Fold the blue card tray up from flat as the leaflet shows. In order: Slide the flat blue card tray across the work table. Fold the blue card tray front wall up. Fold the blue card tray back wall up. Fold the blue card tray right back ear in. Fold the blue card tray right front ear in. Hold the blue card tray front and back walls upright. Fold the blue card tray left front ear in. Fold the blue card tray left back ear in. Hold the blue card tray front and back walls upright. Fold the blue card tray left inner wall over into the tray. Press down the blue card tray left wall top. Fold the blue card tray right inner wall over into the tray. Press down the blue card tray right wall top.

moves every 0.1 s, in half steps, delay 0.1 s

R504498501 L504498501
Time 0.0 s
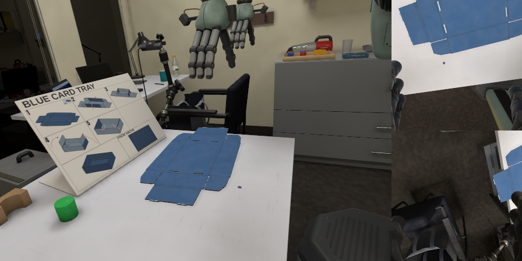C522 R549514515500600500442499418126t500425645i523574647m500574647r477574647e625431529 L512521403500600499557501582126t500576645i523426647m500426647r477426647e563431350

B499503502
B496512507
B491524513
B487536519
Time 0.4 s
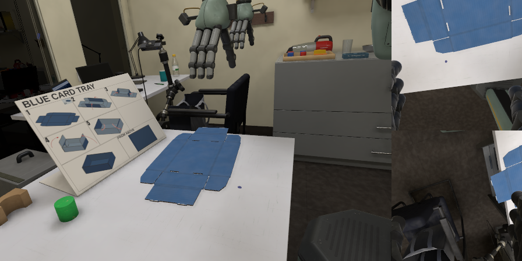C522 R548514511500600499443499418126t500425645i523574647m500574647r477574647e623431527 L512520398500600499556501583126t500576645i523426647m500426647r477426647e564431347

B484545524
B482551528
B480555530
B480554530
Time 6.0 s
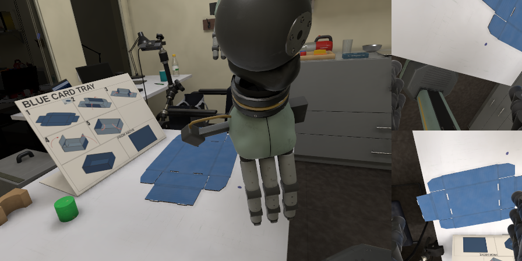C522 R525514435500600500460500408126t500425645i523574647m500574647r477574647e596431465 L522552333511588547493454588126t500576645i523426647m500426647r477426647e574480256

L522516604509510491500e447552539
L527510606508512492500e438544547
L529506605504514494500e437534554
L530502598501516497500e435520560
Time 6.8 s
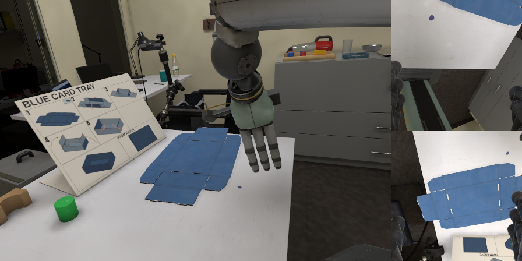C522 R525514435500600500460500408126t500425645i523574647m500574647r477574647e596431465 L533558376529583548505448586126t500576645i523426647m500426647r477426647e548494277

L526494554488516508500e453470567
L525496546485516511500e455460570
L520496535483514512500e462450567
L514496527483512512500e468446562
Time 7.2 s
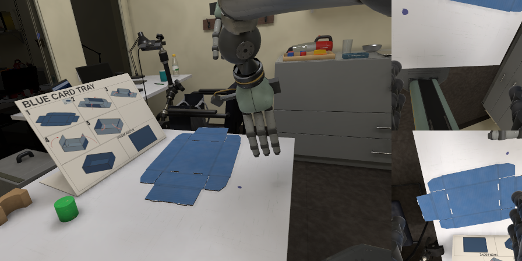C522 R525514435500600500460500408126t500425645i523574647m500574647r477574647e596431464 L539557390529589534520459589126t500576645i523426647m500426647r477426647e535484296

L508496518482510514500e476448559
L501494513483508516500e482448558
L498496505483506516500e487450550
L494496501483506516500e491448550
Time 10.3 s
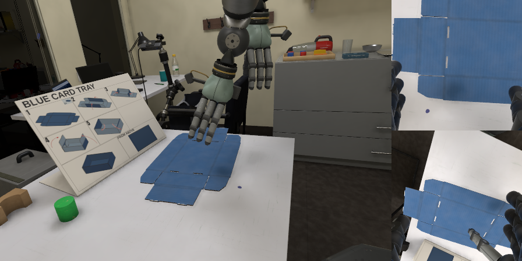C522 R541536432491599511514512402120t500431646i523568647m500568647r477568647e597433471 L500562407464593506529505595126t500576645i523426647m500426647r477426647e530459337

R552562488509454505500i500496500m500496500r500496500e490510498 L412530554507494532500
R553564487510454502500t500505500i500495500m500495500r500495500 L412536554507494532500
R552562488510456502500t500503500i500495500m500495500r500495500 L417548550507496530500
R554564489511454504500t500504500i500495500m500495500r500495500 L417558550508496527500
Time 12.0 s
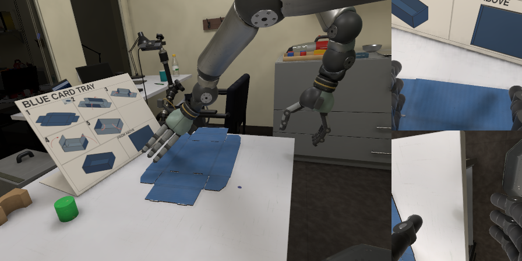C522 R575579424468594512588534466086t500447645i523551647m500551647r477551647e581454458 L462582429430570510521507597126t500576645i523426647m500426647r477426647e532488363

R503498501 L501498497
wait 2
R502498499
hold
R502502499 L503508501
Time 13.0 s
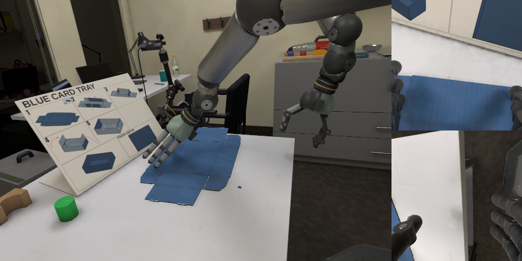C522 R575581424467594512587535466086t500447645i523551647m500551647r477551647e580457460 L461588429430571510521507598126t500576645i523426647m500426647r477426647e533491364

R504510498502500504500e495520498 L504522498e506528504
R504512500e495520498 L518520492498502496500e498524486
R501514497501500502500e495524504 L546518484499502487500r500503501e491510469
R501512497501500502500e495528509 L565514480500502480500r500505502e486494464
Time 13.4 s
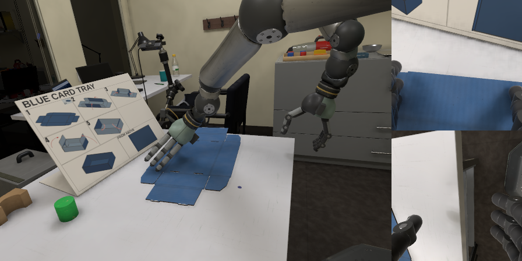C522 R576584424466593513587537467086t500447645i523551647m500551647r477551647e579462459 L464591428430571509522510597126t500576645i523426647m500426647r477422645e533495364

R502510499e497530508 L574514480500504476500
R504510498501500502500e497526508 L575512482498504477500r500507503
R504512498501500502500 L573512483497504477500r500508504
R502512499501500502500 L573512481497504477500t500498501r500509504
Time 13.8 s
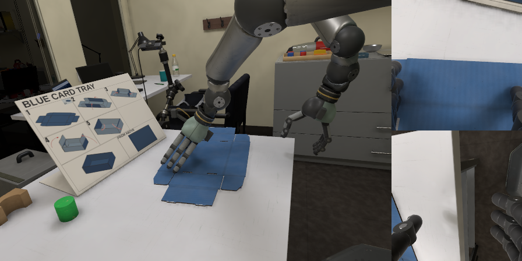C522 R576586423464592514586538467086t500447645i523551647m500551647r477551647e578468460 L478591425442581509526508596126t500577644i523426647m500426647r477422645e531492357

R502512499502500504500 L574512478497506477500r500510504
R502512499 L572512479497506477500
R502510499 L573512481497504477500r500510504
R502510499501500502500 L574512480497504479500t500497501r500511504
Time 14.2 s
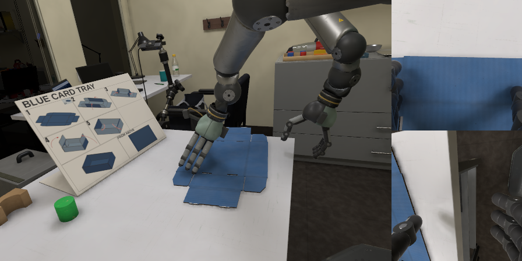C522 R576589423463592514586540467086t500447645i523551647m500551647r477551647e577471458 L493592421455589508530506595126t500577644i523426647m500426647r477423645e529489353

R504512498e497522499 L573512483497504479500
R504512498501500502500e498528505 L573512481497504477500t500497501r500512504
R504512498e499534512 L574512480497504477500r500512504
R502508499501500502500e499524507 L556512484497504484500
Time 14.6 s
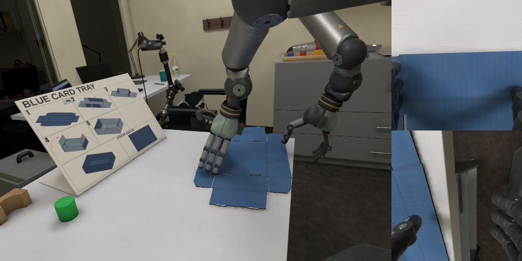C522 R577592423462591515585541467086t500447645i523551647m500551647r477551647e576475458 L508592418469595506534505594126t500576645i523426647m500426647r477424646e529488350

Re499510503 L531512491r500512504
Lr500512504
R503500501 L509512496
Lt500497502
L509500496t500496502
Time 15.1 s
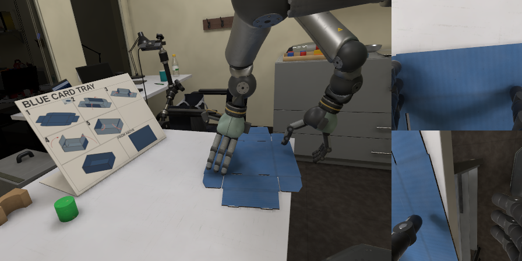C522 R577593423461591515585542467086t500447645i523551647m500551647r477551647e576479458 L513592417473596505535505593126t500576644i523426647m500426647r477425646e528488349

R502498499 L509478496
L502468499505496507500r500510504
L493476503507492521500t500501500r500500501
L491492504507488530500t500502499r500492498
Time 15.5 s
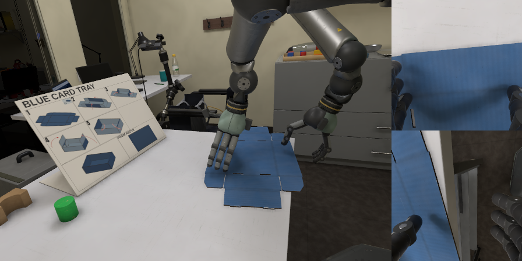C522 R576593423461591515585542467086t500447645i523551647m500551647r477551647e576479458 L513589416472596506534504594126t500573646i523426647m500426647r477435650e528486347

L489498505506486532500r500491497
L488498503506486534500
L488500503506486534500
L488500503506486534500
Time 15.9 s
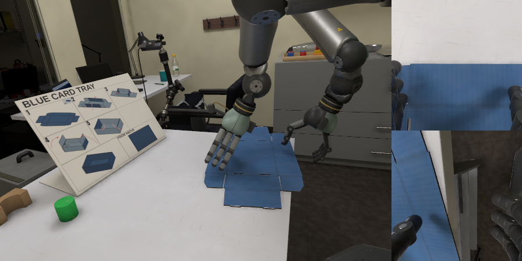C522 R577593423461591515585542467086t500447645i523551647m500551647r477551647e576478458 L510587417449586507524507597126t500575645i523426647m500426647r477428648e529487352

L486500504505486535500r500499499
L491506504503490527500
L497518503
L502526499
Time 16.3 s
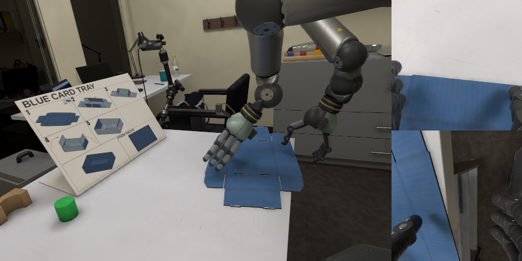C522 R577593423461591515585542467086t500447645i523551647m500551647r477551647e576478458 L506588418430571504513507599126t500575645i523426647m500426647r477426647e532492362

L503524497501500502500
L503520497500502496500
L499518498500504485500r500502501
L495516498503504477500r500503502
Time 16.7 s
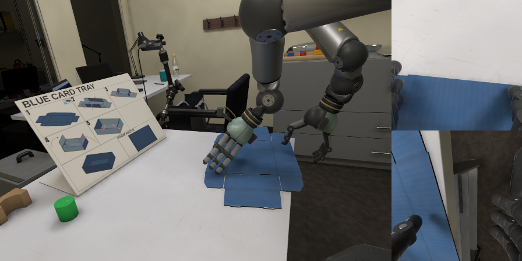C522 R577593423461591515585542467086t500447645i523551647m500551647r477551647e576478458 L506591419429570503514509599126t500575645i523426647m500426647r477424645e533494364

L493514499502504475500r500504502
L493514499499506474500r500505503
L493514499500508476500t500501500r500506503
L494514501500508476500r500508503
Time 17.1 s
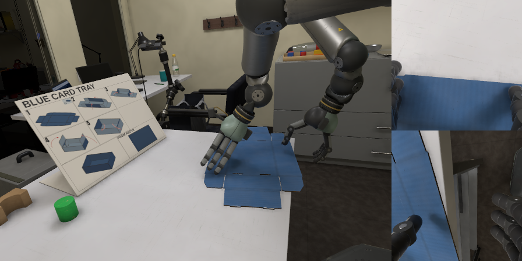C522 R577593423461591515585542467086t500447645i523551647m500551647r477551647e576479458 L505591419442582503517508598126t500575645i523426647m500426647r477422645e531491358

L495514502498508477500
L493514503498508477500r500511504
L493514505498508477500r500512504
L495514504498508477500t500500499r500513505
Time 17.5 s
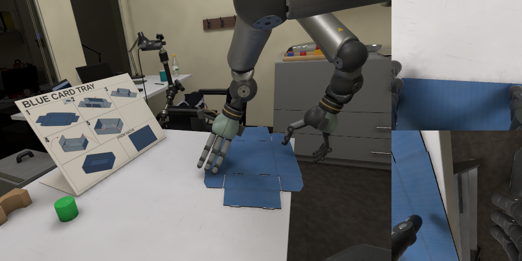C522 R577593423461591515585542467086t500447645i523551647m500551647r477551647e576479458 L504592419458591504522506597126t500576645i523426647m500426647r477421644e530489354

L495512504498508477500
L509512500499510483500r500514506
L534512492500512491500r500515506
L554510483501514497500r500516506
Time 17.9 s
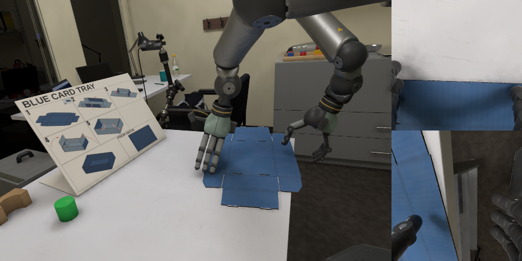C522 R577593423461591515585542467086t500447645i523551647m500551647r477551647e576479458 L503592420473596503526504596126t500577644i523426647m500426647r477421645e529488353

L561510480502514499500t500498502r500517506e494500472
L551510482504510498500t500497502e496500476
Lt500496502r500516505e497506484
L512512497t500496502r500516505
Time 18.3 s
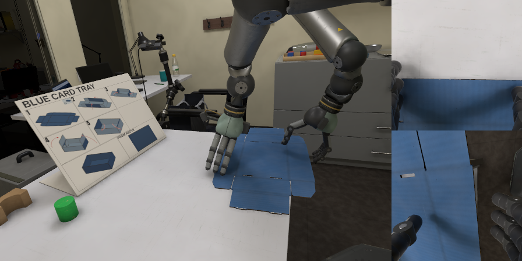C522 R577593423461591515585542467086t500447645i523551647m500551647r477551647e576478458 L513592416474596505535505593126t500578644i523426647m500426647r477424646e529487350

Lt500496502
hold
R489498514501496502500 Lt500495502r500516505
R464498538501488502500e523494582
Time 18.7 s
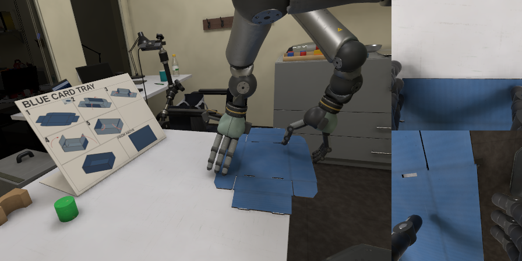C522 R577593423461591515585542467086t500447645i523551647m500551647r477551647e576478458 L513592416474596505535505593126t500577644i523426647m500426647r477425646e528487349

R460486544498486496500e538490615 L506510499t500495502r500516505
R477462528496492491500e535476589 Lr500516505
R483434510494498487500 Lt500495502
R474408505493500479500 Lr500517505
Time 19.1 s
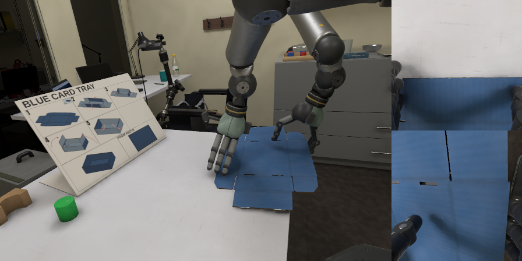C522 R570589430463592512588539473087t500447645i523551647m500552646r477552646e582475476 L513592416474596505535505594126t500576645i523426647m500426647r477425646e528487349

R462398508492500473500 L508512499
R447398515492500471500
R434404518492502471500r500498500
R424418521492502471500e521454502
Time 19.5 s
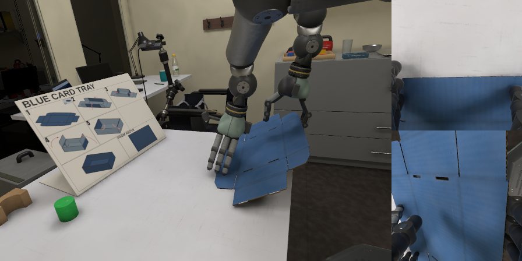C522 R562569432480598506594521472087t500447645i523551647m500552646r477552646e592459488 L513592416474596505535505594126t500576645i523426647m500426647r477426646e528487349

R432438519492500477500m500499500
R455462511494500487500 Lt500496501
R505506498501500502500m500499500
R565554480507500521500
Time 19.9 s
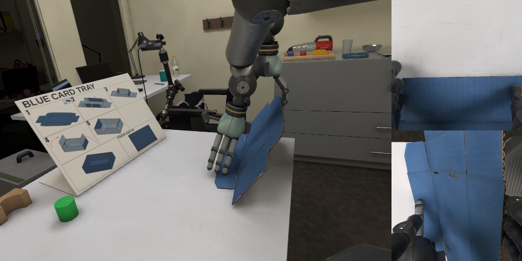C522 R549556436495600501596505472087t500447645i523551647m500551646r477551646e595452488 L513592416474596505535505594126t500576645i523426647m500426647r477426646e528487349

R594592471510500533500 L506510499
R589614474512500536500r500498501 L506504499r500517505
R564608481510500533500e445576446 L506498499
R542588486508500529500 L504494500
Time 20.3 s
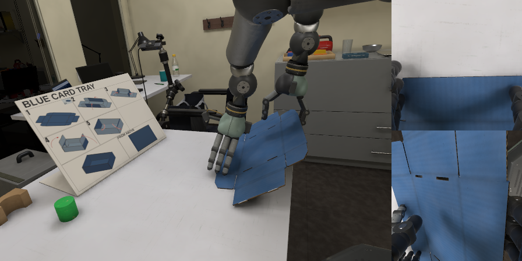C522 R565573432476597508593525473086t500447645i523551647m500551646r477551646e590462485 L514592416474596505535505593126t500575645i523426647m500426647r477427647e528487349

R525564491507500525500r500501500 L505488502t500500501
R519550494504500520500 L507484501t500502499r500510502
R512538497503500512500 L506480499t500503499r500502500
R505530498 L505476498r500497499
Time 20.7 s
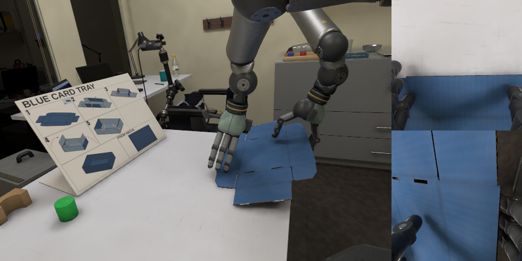C522 R571589430458590513586544474086t500447645i523551647m500551647r477550647e581477473 L514590416474597506535504594126t500573646i523426647m500426647r477439651e528486348

R502520499 L519476494500498496500r500494499
R502508499 L547484483498494486500r500490497
L567492474496490480500r500490497e499496492
L574498469495490478500e497500493
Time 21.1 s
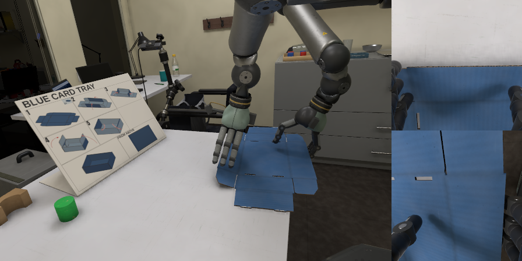C522 R571594430457589513585545474086t500447645i523551647m500551647r477551647e580481471 L521585413481598504532502595126t500575645i523426647m500426647r477432649e528483345

L576504473494494476500r500495499
L576514475492498477500
L558520483495500483500
L529530492
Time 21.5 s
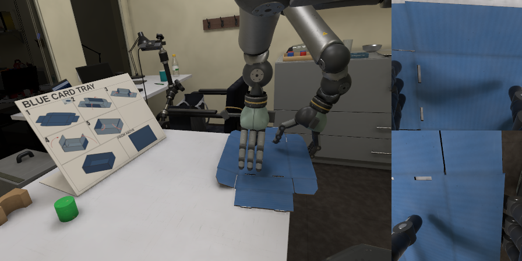C522 R571594429457589513585545474086t500447645i523551647m500551647r477551647e580481471 L538587408497600500529501596126t500576645i523426647m500426647r477426647e528486343

L512534497498500496500
L503528501
L501516502
L502510499
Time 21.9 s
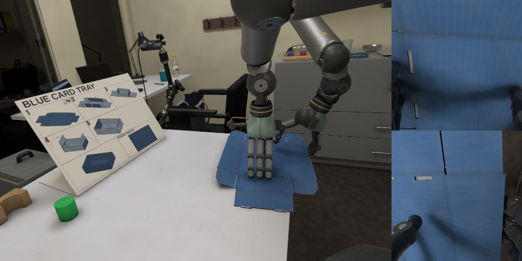C522 R571594429457589513585545474086t500447645i523551647m500551647r477551647e580481471 L540593407500600498529501596126t500576645i523425646m500425646r477425647e528489344

Lr500502500
hold
Li500502501m500502501
R497484508498498496500 Lr500503501
R492458521496496486500 L502512499
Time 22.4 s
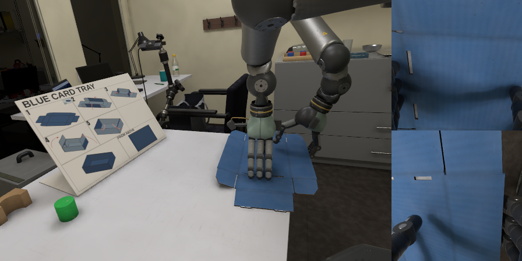C522 R571594429457589513585545474086t500447645i523551647m500551647r477551647e580481471 L540593407500600499529501596126t500576645i523425646m500425646r477425646e528489344

R485448524495496478500 L500514500
R473454518492496473500 Lm500502501
R465464509492498471500m500499500r500498500 Lt500498501i500503501r500503501
R459470507492500471500
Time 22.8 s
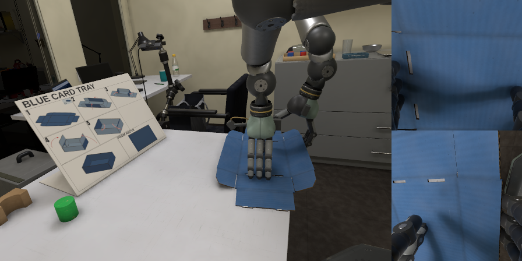C522 R568586434469595509592532475088t500447645i523552647m500552646r477553647e587471484 L540593408499600498528502596126t500577644i523425646m500425646r477425646e528489345

R452478510490500474500i500498500m500498500r500497500e516478517
R443486514493500479500 Lt500497502m500502501
R431496517495500485500m500496501r500495500
R425514518 Lt500496502
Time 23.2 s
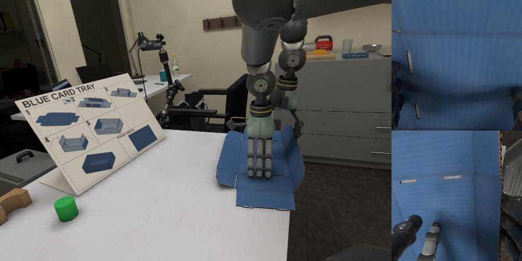C522 R559582436488599504596513475089t500447645i523553646m500554646r477554646e590466488 L540593408499600498527502596126t500578644i523425646m500426647r477426646e528489345

R438520514499502498500i500496501m500495501r500493500 Lt500495502i500504502m500503501
R471512509m500494501r500493500 Lr500502502
R476494506500500496500i500496500r500493500 Lt500495502
R461468511496500486500i500496500m500494500r500493500 Lt500494503
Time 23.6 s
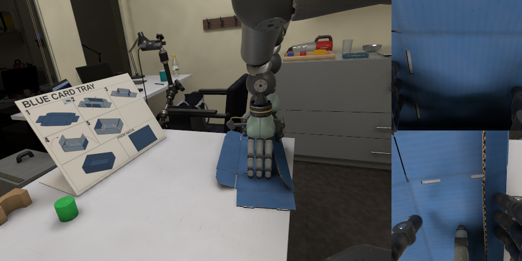C522 R548584439493600502596508474088t500447645i523552647m500553647r477553646e588469486 L540593408499600498527502596126t500578644i523425646m500426646r477426646e528489345

R441466515495502478500r500493501 Lt500494502r500503501
R426490520493502475500e465506437
R424514521493500475500i500501500m500501500r500501501 Lt500494502i500505502
R439532516496500480500i500502500m500503500r500504500e460560426 Lt500493503
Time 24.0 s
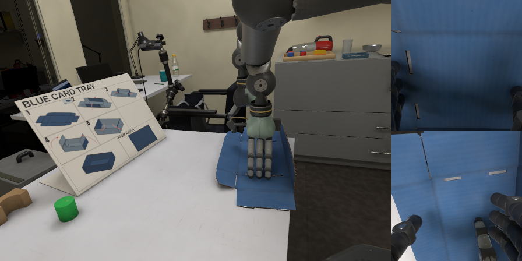C522 R537580442508600498596491474083t500447645i523549647m500548647r477547647e584468478 L540593408500600498527502596126t500577644i523425646m500426646r477426647e528489345

R462544508495500485500e469578435 Lt500493503
R490542502497500493500e484556468
R512532497i500501500 Lt500492503
R530516493t500501500r500501500
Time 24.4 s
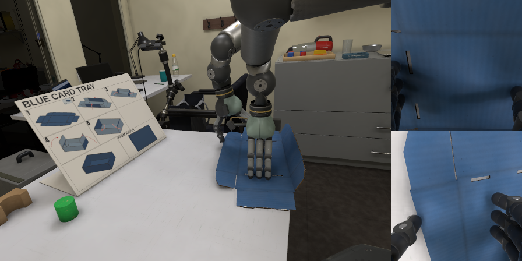C522 R528588444520598494594479475087t500446645i523550647m500550647r477550647e578480466 L540593408500600498528502596126t500577644i523425646m500426646r477426647e528489345

R537498490501500497500t500503500 Li500506502
R537476490499500492500 Lt500492503
R535458489495500485500t500508501 Lt500492504
R538454487496500480500t500512501 Lr500504501
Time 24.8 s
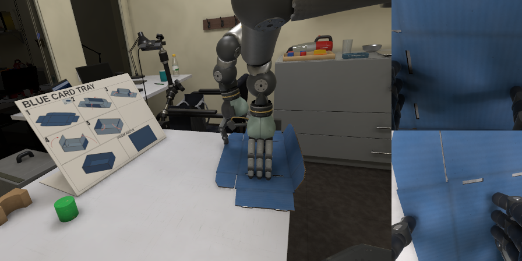C522 R533587443521598494594478474094t500439644i523551647m500550647r477551647e579479470 L540593407500600498529502596126t500576644i523425646m500425646r477425646e528489345

R541458488495500478500 Lt500492503m500504501
R540466491494500476500t500503501e494484481 Lt500492503i500506502
R542478490494500476500t500499500
R545488489495500478500 Lt500492503m500504502
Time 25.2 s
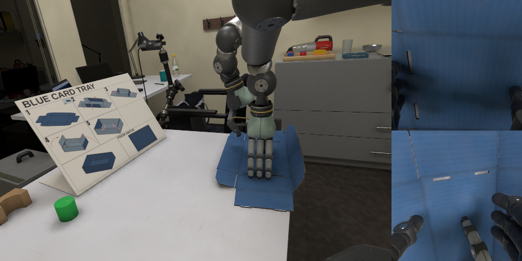C522 R542578440536593490590463476084t500449645i523551647m500550647r477551647e579474468 L540593407500600499529501596126t500576645i523426646m500426646r477426646e528489345

R543498489494500481500
R525502493497500488500
hold
R502500499499500498500 Li500507502
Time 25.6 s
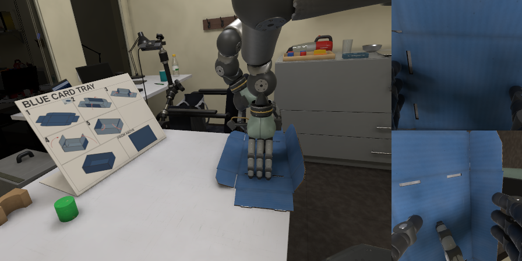C522 R550577438547587487584451477085t500448645i523551647m500550647r477551647e579475467 L540593407500600499529501596126t500576645i523425646m500425646r477425646e528489345

Lr500505502
hold
R496498502502500504500 Li500507503
R483494505504500514500
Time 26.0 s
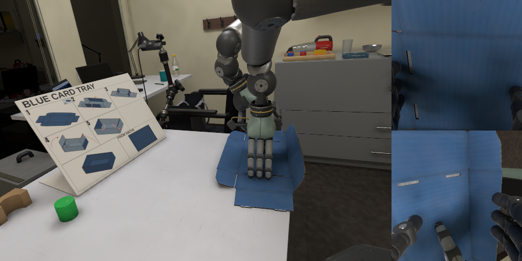C522 R550577438548587487584450477085t500448645i523551647m500550647r477551647e578475466 L540593407500600499529501596126t500576645i523426646m500426646r477426646e528489345

R467490510507498525500 Lm500505502
R462490513508498529500
R456496513507500532500 Lr500505502
R437516517508500534500 Li500507503
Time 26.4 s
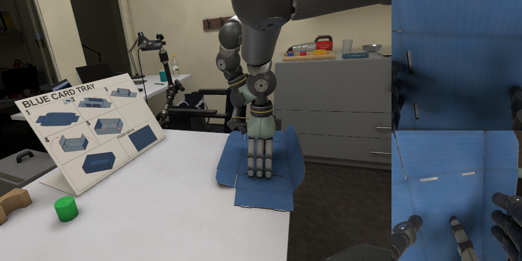C522 R544576440534593491590465476085t500448645i523551647m500550647r477551647e580472471 L540593407500600499529501596126t500576645i523426646m500426646r477426646e528489345

R426538520508500529500
R437552517503500512500
R461552511498500495500 Lt500492503
R486544502
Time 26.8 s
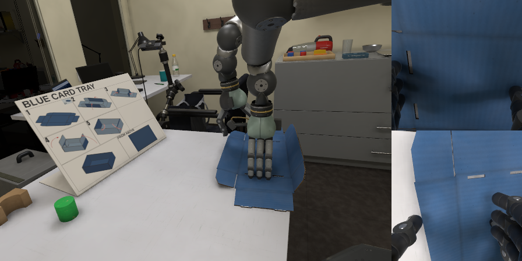C522 R530583444517598496595482475085t500448645i523551647m500550647r477551647e579476470 L540593407500600499529502596126t500576645i523426647m500426646r477426646e528489345

R509530496499500498500e498530495
R528514494e507514521 Lm500505502
R534496494500500500500e509496531 Lr500504502
R536476493499500492500e505486515
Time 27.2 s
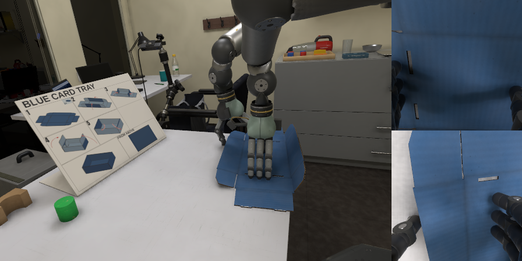C522 R530590444520598495595479475087t500446645i523551647m500550647r477551647e578482467 L540593407500600498529502596126t500576645i523426647m500426647r477426647e528489345

R537458490498500486500t500504501e501478502
R538452487496500480500t500506501e497474488
R541458488494500476500t500508502e494478481
R544466487494500476500t500509502
